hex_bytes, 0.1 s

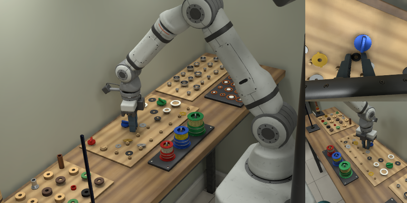R -135 974 1517, -1 100 0, 20 0 98, 21. Camera 994, -3 50 87, 100 7 0

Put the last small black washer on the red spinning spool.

800800800800800800D58
